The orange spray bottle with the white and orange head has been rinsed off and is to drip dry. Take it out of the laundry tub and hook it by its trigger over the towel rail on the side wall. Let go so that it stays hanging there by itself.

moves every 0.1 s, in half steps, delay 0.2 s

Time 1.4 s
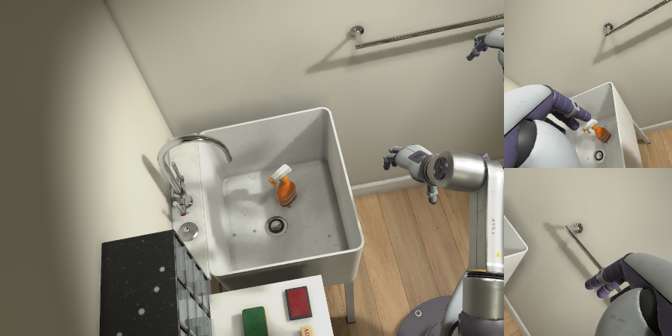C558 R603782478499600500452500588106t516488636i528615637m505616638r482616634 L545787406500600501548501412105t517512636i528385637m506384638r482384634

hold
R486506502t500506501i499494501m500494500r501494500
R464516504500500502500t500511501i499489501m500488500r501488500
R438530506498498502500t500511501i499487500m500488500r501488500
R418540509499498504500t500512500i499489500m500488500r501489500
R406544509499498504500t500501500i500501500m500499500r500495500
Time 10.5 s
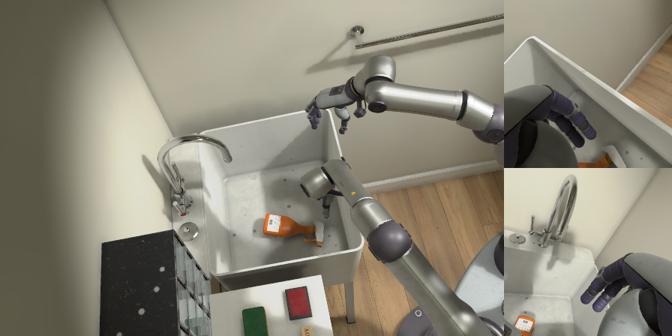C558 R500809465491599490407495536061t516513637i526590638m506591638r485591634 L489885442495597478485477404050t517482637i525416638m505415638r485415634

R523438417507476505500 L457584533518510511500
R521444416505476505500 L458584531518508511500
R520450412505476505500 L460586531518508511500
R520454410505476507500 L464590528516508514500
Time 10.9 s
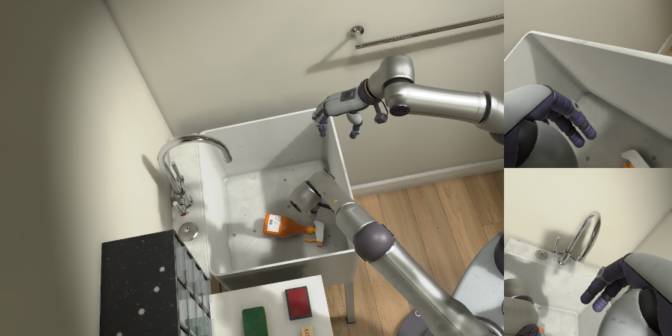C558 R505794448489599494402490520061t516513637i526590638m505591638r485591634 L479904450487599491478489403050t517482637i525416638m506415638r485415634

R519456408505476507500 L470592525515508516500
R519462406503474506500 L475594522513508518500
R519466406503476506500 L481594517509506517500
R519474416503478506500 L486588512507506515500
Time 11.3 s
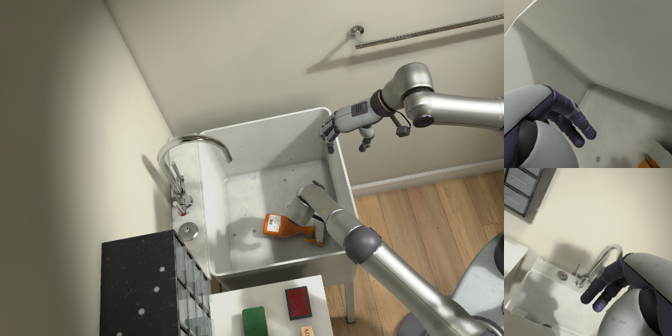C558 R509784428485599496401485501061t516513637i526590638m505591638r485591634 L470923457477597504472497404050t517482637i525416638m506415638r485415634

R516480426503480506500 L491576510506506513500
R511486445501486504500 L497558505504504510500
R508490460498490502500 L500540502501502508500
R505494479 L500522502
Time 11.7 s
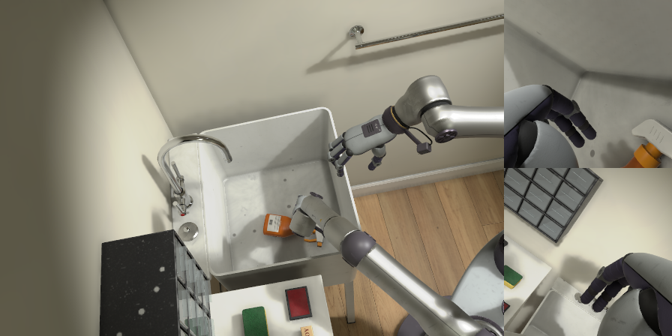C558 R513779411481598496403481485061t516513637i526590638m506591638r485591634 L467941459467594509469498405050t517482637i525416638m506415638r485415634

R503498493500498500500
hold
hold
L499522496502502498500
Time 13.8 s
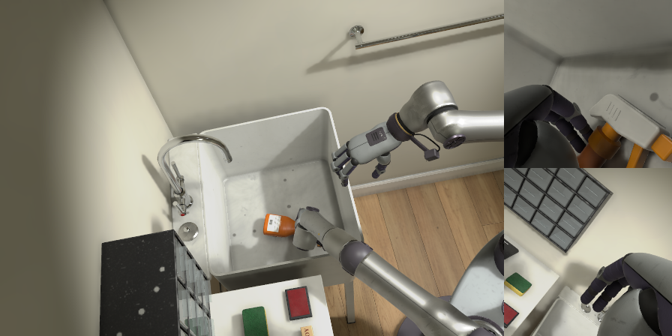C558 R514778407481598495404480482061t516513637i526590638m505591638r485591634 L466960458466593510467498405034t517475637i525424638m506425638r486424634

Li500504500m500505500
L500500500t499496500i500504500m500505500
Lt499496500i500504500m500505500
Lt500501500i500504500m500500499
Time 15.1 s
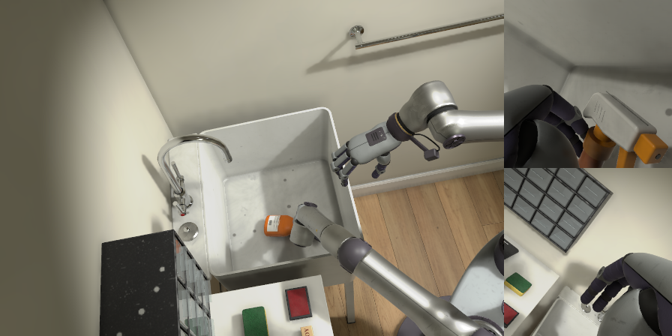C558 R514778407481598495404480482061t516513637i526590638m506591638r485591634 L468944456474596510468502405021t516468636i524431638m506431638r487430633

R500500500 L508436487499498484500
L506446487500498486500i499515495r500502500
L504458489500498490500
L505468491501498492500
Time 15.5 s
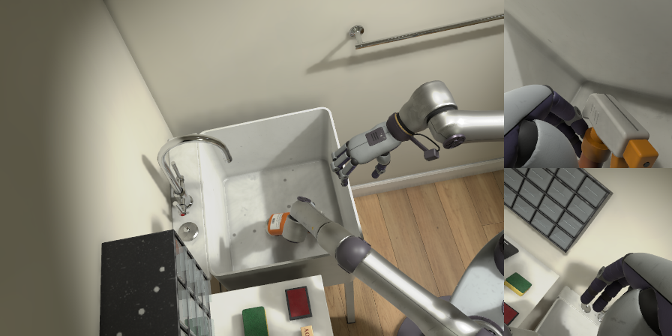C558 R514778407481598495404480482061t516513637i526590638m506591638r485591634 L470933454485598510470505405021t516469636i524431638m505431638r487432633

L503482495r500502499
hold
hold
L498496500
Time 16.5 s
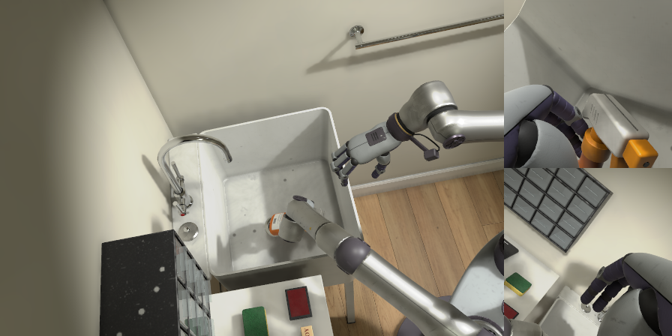C558 R514778407481598495404480482061t516513637i526590638m506591638r485591634 L470929453489599510471506404021t516469636i524431638m506431638r487435632

hold
R499502506494500499500t500495500i500505500m500505500r500505500 L503484495499500496500
R496506515488502500500t500490500i501510500m500510500r499510500 L507470491501500492500
R492512526482502499500t500489500i501511500m500510500r499510500 L512452488500500488500
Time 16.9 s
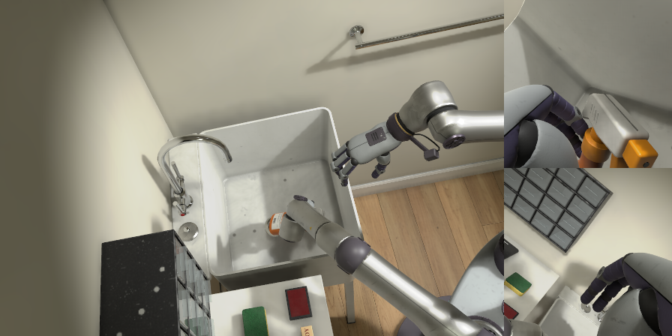C558 R514778407481598495404480482061t516513637i526590638m505591638r485591634 L471928453489599510471506405021t516468636i524431638m506431638r487435632

R491518534475502498500i501507500 L517442483499500482500
R488524540473504496500m500503500 L521426480498502478500
R491526542473504496500 L522418474500502476500
R491532544475502496500 L524412474500502476500
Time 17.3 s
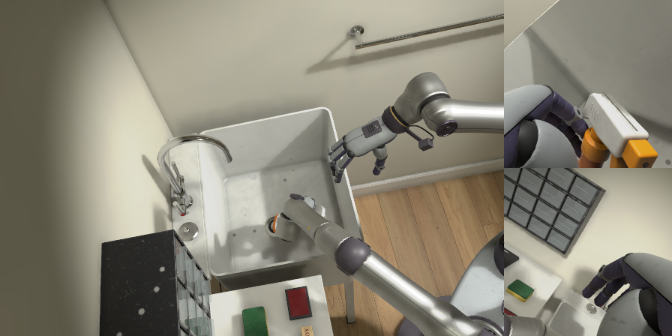C558 R512781413482596480403479486083t516502637i527601638m506601638r484601634 L474918449502600509472509405021t516469636i524431638m506431638r487435632

R494536548475502494500 L524412472498502474500
R494540550473504494500 L524410472498502476500
R494544550473504494500 L519412470498502478500
R498548549475504494500 L519412467498500478500
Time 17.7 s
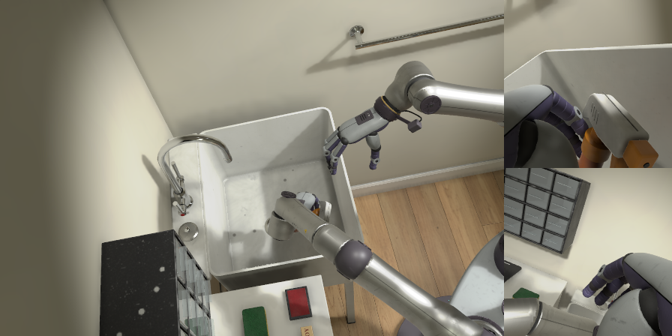C558 R510789423485590459402480493084t516501637i527601638m506602638r484602634 L481897443523597508473515405021t516469636i524431638m506431638r487435632

R500552547474504492500 L517414467498500478500
R501550542474504492500 L517414465498500478500
R501550540475504494500 L512414464498498478500
R503546532475504494500 L510414462499496480500
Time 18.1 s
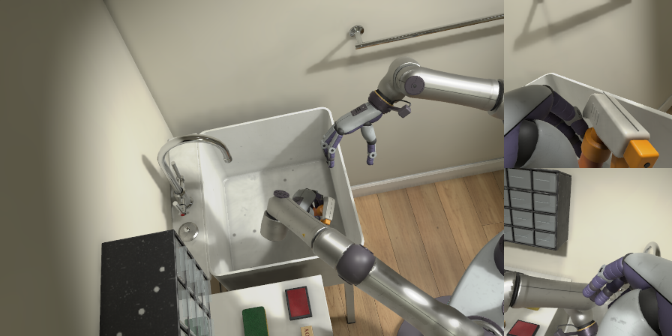C558 R510800432488581443401485500084t516501637i527601638m505602638r484602634 L486879435538592507475518405021t516469636i524431638m506431638r487435632

R503546530475504494500 L508414464499496480500
R502544524475504494500 L510414462501496480500
R500540522475506494500 L510416462499494480500
R499534516475504496500 L508414462499494480500t505474491
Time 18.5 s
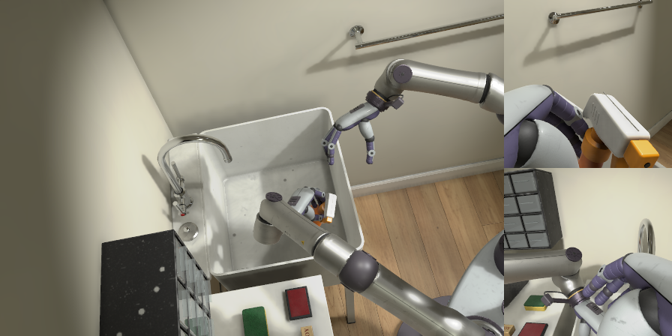C558 R510808438489571430401489504084t516501637i527601638m505602638r484602634 L488863428550586508480520404021t516469636i524431638m506431638r487435632

R498530512475504496500 L508414464499494482500
R499524506477504496500 L513414466499494482500
R499518506481504497500 L515412469499496482500
R496512503486504498500 L518414473499496484500
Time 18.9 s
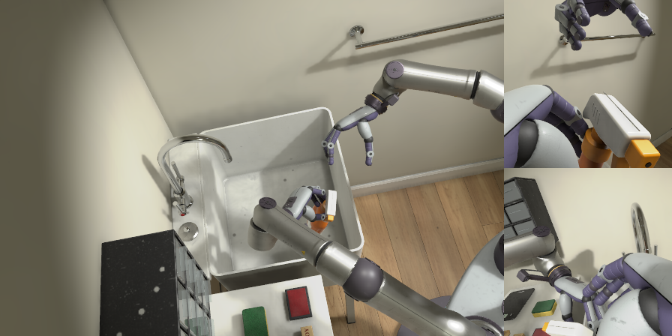C558 R510815440488556418401493510084t516501637i527601638m505602638r484602634 L491844420562578510488522403021t517469636i524431638m506431638r487435632

R496508503489502498500 L521414478498496486500
L530412487498500486500
L534416496498502488500
L535428502501504492500
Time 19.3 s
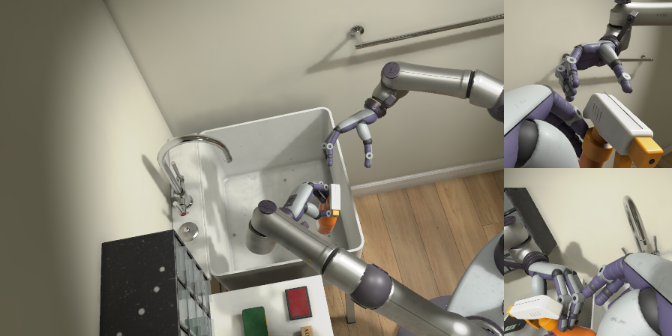C558 R509817441488548413401496512084t516501637i527601638m506602638r484602634 L496825414570570511494522403021t517469636i524431638m505431638r487435632

L534440507499504494500
L528456510499504496500
L520470509
L511484506500502498500
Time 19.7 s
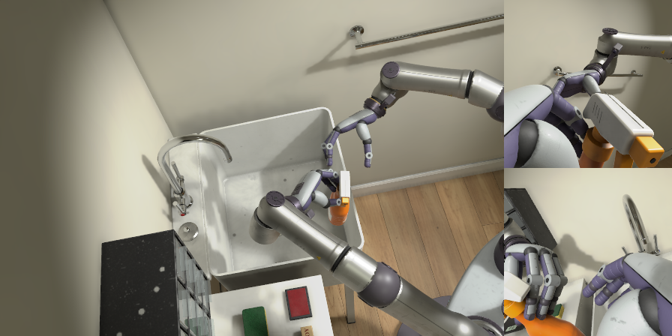C558 R509817441488548413401496512084t516501637i527601638m505602638r484602634 L504810415575566509492522403021t517469637i524431638m506431638r487435632

hold
hold
L500498500502500500500
hold
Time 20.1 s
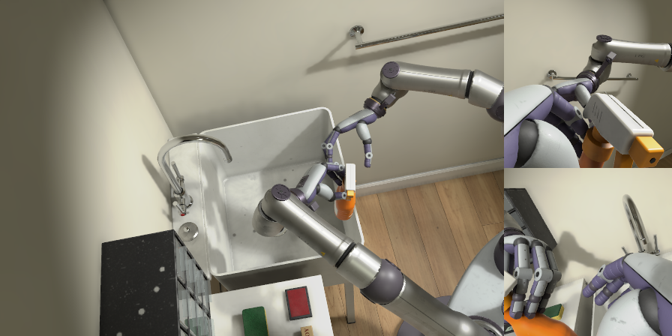C558 R509817441488548413401496512084t516501637i527601638m505602638r484602634 L506808416575565508492521403021t517469637i524431638m505431638r487435632

hold
hold
hold
hold
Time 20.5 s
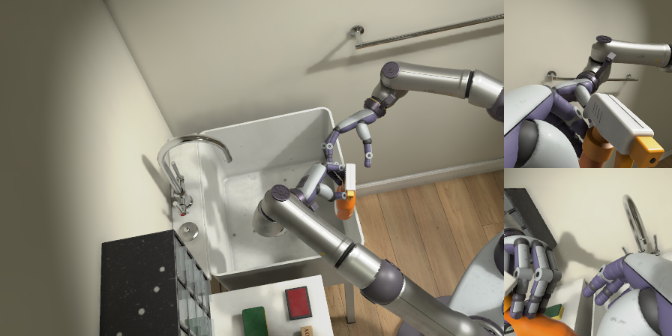C558 R509817441488548413401496512084t516501637i527601638m506602638r484602634 L506808416576565508492522403021t517469637i524431638m505431638r487435632

L502498498
hold
hold
hold
R494514477499498504500t500504500i500496500m500495500r500496500
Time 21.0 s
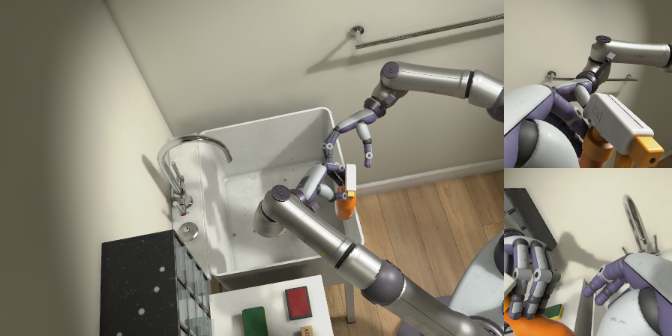C558 R509817441488548413401496512084t516501637i527601638m505602638r484602634 L506808416576565508492522403021t517469637i524431638m506431638r487435632

R490528451497496507500 Lt502474491
R487538433499494506500t500504500i500496500m500495500r500496500
R486540429499494506500t500504500i500496500m500495500r500496500
R489536435t500504500i500496500m500495500r500496500
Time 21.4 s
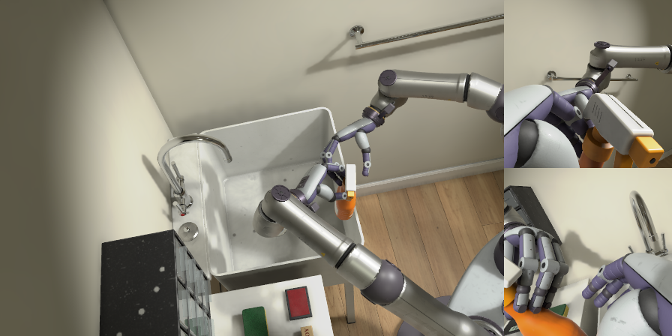C558 R507823430489547412401492509076t517505637i527597638m506597638r484598634 L506808416576565508492522403021t516469636i524431638m505431638r487435632

R494528450t500504500i500496500m500495500r500495500
R496518464t500504500i500496500m500495500r500495500
R496512476t500504500i500495500m500495500r500495500
R498506488t500504500m500495500r500495500
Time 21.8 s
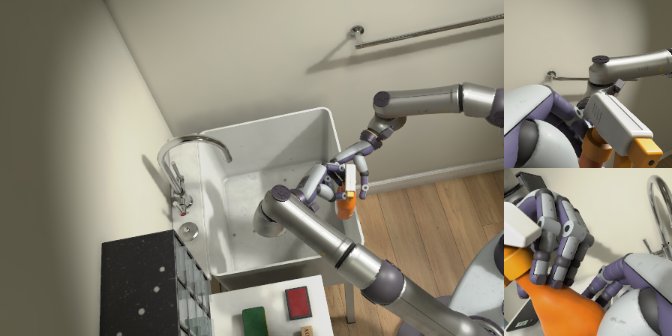C558 R505828420489546412401491508066t517509637i526592638m505590638r485592634 L506808416576565508492522403021t516469636i524431638m505431638r487435632

Rt500504500i500495500m500495500r500495500
Rt500504500i500495500m500495500r500495500
Rt500504500i500495500m500495500r500495500
Rt500504500i500495500m500495500r500495500
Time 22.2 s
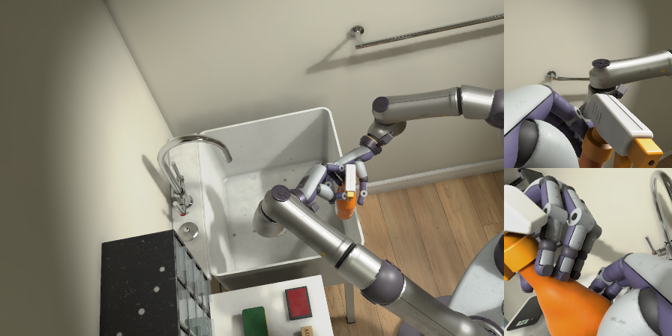C558 R505829419489546412401491508056t517513637i526587638m506585638r485587634 L506808416576565508492522403021t516469636i524431638m505431638r487435632

Rt500504500i499495500m500495500r500495500
Rt500504500i499495500m500499500r500494500
Rt500500499i499494500m500501500r501494500
Ri500498500r500499500
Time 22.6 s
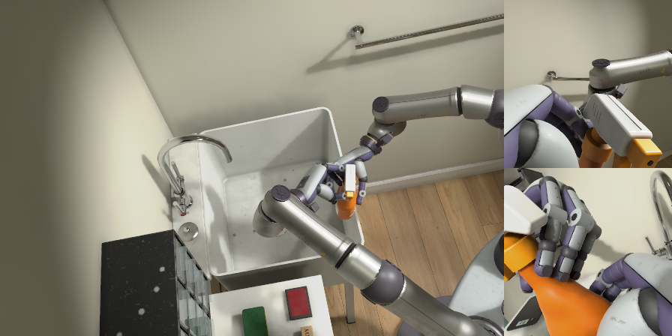C558 R505829419489546412401491508048t517517637i525581638m505581638r486581634 L506808416576565508492522403021t516469636i524431638m506431638r487435632

Rt500510499i500495499m500496499r500498499
Rt501520497i499492498m500493498r500497499
Rt502526496i499487497m500491498r500496499
Rm500493498 L500500500500500500500t503480494i499512496m500509496
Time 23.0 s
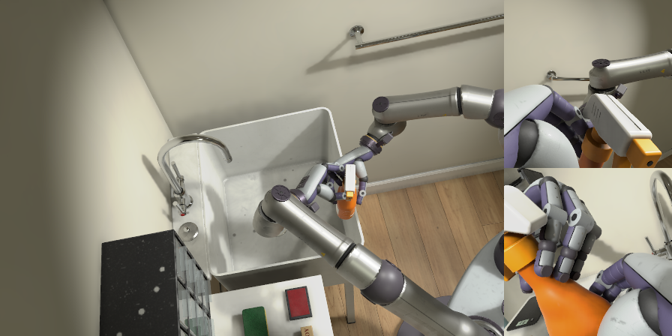C558 R505829419489546412401491508045t517518636i525580638m505580638r486580634 L506808416576565508492522403021t516469636i524431638m506431638r487435632

Rt501525495i499486497m500492498 L498500500t501493499i500504499m500503499
Lt500501500i500499500m500499500r500499500
Lt500501500i500499500m500499500r500498500
L498498500t500501500i500498500m500498500r500497500
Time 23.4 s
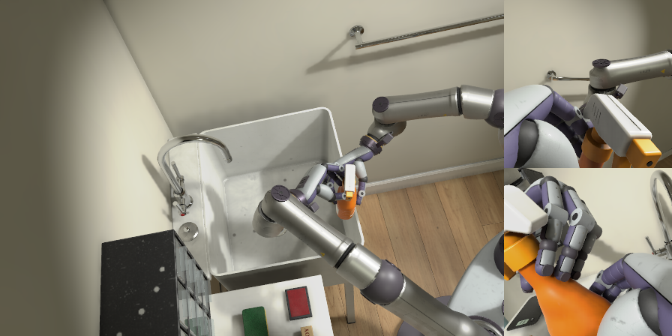C558 R505829419489546412401491508044t517519637i525579638m506580638r486580634 L506808416576565508492522403023t516470637i524430638m505430638r487435632

Lt500502500i500498500m500498500r500497500
L498498500t500505500i501494500m500493500r499493501
L496500501t500510499i501488499m500489499r499488501
L494500499t500514499i502481499m500487499r499484501
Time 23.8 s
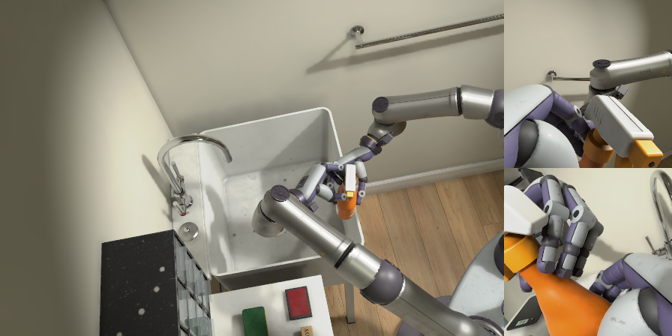C558 R505829419489546412401491508044t516518637i525579638m506580638r486580634 L506807416576565508492522403029t516473637i524427638m505427639r487431632

L490498500t501511500i502482499m500487499r499487501
L484498499t501507500i501492500m500492500r499489501
L472496492500496502500i500500501
R500496502t504525495r500495499 L463490486504492501500t500501500
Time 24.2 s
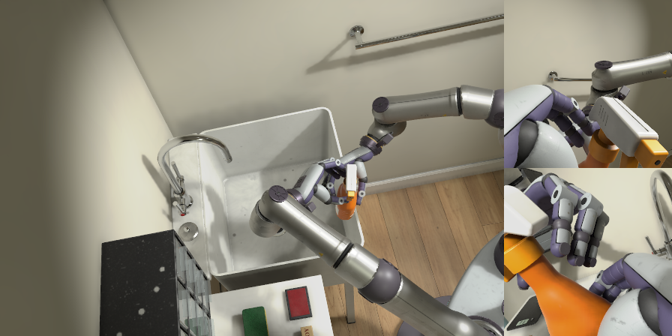C558 R505829419489546412401491508044t515519637i525579638m505580638r486580634 L503807416576565508492522403060t517486637i526408637m506411638r485414634

R502492510500504502500 L456490479506486501500
R504486522500508502500 L451494476508482501500
R506478534498514502500 L453500475506484499500
R506472548498522502500 L456510481504486497500
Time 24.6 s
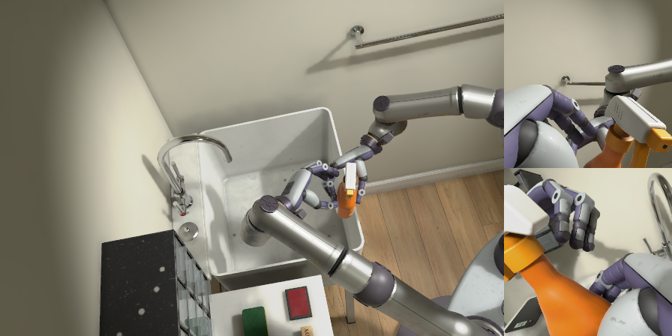C558 R506827422485546413401490512044t516518637i525579638m505580638r486580634 L493805411573565520502527404060t517487636i526410638m506411638r485410634

R506466560499528504500 L468512489501490496500
R503462566497534507500 L478510491501492496500
R501466569497536507500 L489508498
R500470565497536505500
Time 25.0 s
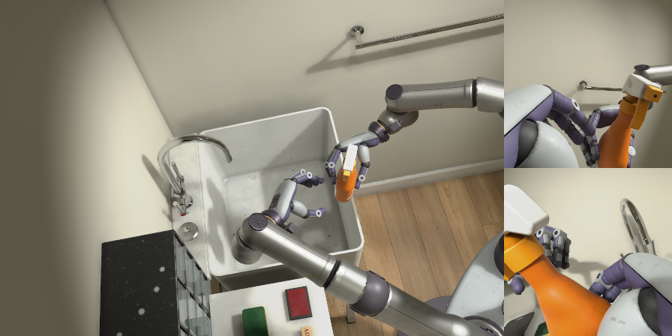C558 R505820435463543417407487534044t516518637i525579638m506580638r486580634 L486807409574562526510528405060t517487636i526410638m505411638r485410634

R497476565497536505500
R494480564495536505500
R494486562494536503500 L500500500
R494492562496536501500
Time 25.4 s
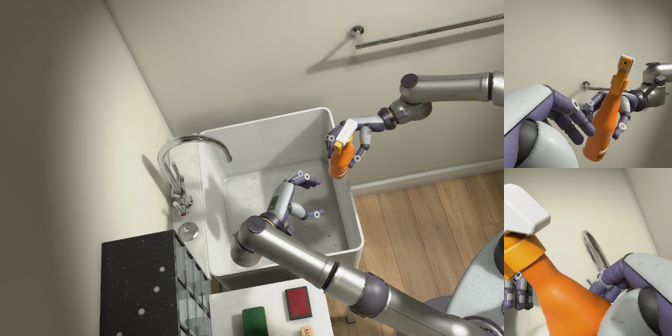C558 R504815450441539429420485558044t516518637i525579638m506580638r486580634 L486808409574562526510528405060t517487636i526410638m506411638r485410634

R496496560496536499500
R495502558495536497500
R497510555493536497500
R497516555493536495500
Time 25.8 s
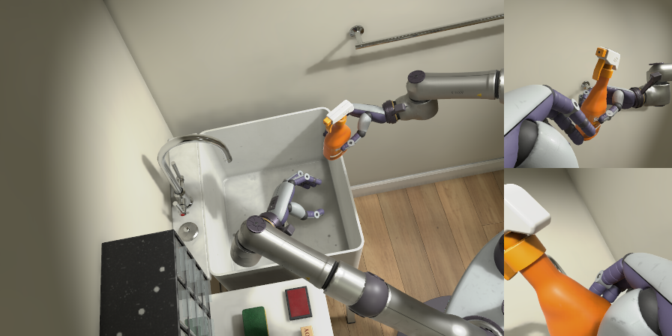C558 R502815462426537444436488576044t516518637i525579638m506580638r486580634 L486808409574562526510528405060t517487636i526410638m505411638r485410634

R499522553495534493500
R501526544494532491500
R504528534494526489500
R502518522497520492500
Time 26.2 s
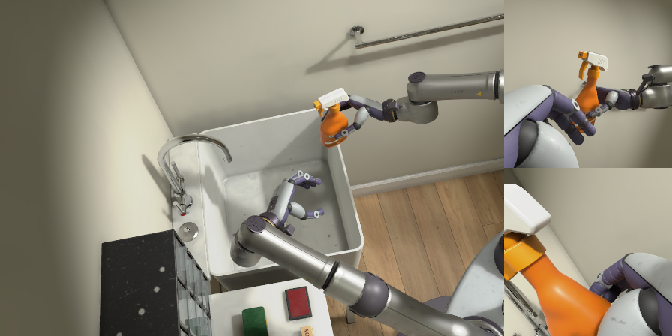C558 R501820475415539465460496591044t516518637i525579638m505580638r486580634 L486808409574563526510528405060t517487636i526410638m506411638r485410634

R501512518499516496500
R503512518499514496500
R506522523497520492500
R509530531494528491500
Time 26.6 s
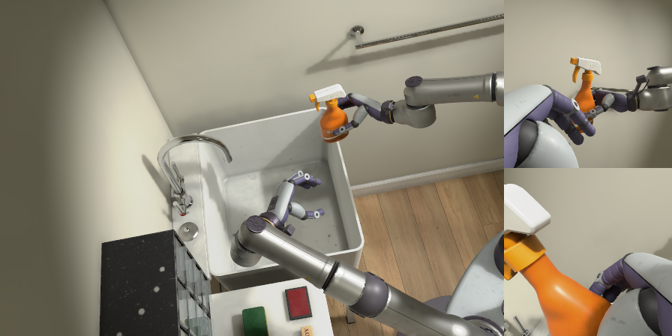C558 R502823480413542473470498595044t517518637i525579638m506580638r486580634 L486808409574563526510528405060t517487636i526410638m506411638r485410634

R514536534494532489500
R516540536496534487500
R518538536496534487500
R520536533498534488500
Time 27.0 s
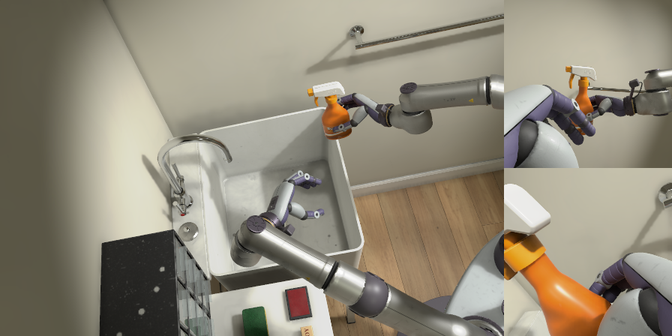C558 R505833489413550494496505600044t517518637i525579638m505580638r486579634 L486808409574563526510528405060t517487636i526410638m506411638r485410634

R524532533498534490500
R526530532501536492500
R528522534503536493500
R530520534503536495500
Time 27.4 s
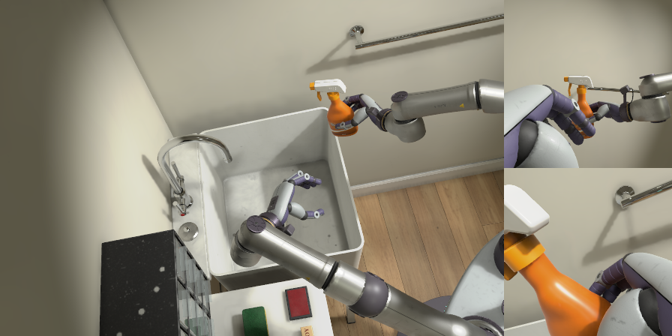C558 R509839496417555513519505598044t517518637i525579638m505580638r486579634 L486808409574563526510528405060t517487636i526410638m505411638r485410634

R532512535506536497500
R532508535508536499500
R534504535511536502500
R534500535511534504500
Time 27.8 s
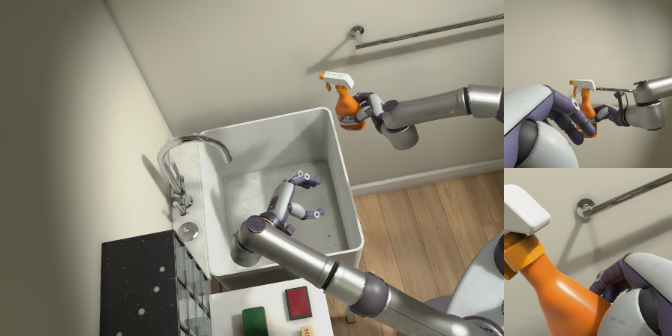C558 R518843506427555540548500588044t517518637i525579638m505580638r486579634 L486808409574563526510528405060t517487636i526410638m506411638r485410634

R536496535511534506500
R539494538513534508500
R540492536513532508500
R542492536514532510500
